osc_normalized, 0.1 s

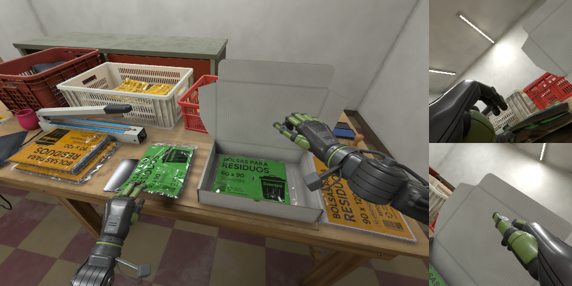R 538 -125 1009, 61 29 -74, 67 32 67, 0, tips 64 96 80, 23 80 105, 5 84 111, -13 78 105, -31 68 91. L 390 290 863, 89 7 -44, -44 -2 -90, 33, tips 15 -23 124, 24 -71 125, 6 -70 125, -10 -41 66, -22 -39 60. Base. Head 10 40. Camera 104 14 1344, 75 13 -64, 17 -99 0

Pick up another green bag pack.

[0.000, 0.000, 0.000, 0.000, 0.000, 0.000, 1.00, 0.000, 0.000, 0.000, 0.000, 0.000, 0.000, 0.000, 0.000, 0.000, 0.000, 0.000, 0.000, 0.000, 0.000, 0.000, -0.001, -0.001, -0.009, -0.010, 0.028, 0.000, 0.33, 0.000, 0.000, 0.000, -0.009, 0.007, -0.002, 0.000, 0.000, 0.000, 0.000, 0.000, 0.000, 0.000, 0.000, 0.000, 0.000, 0.000, 0.000, 0.000, 0.000]
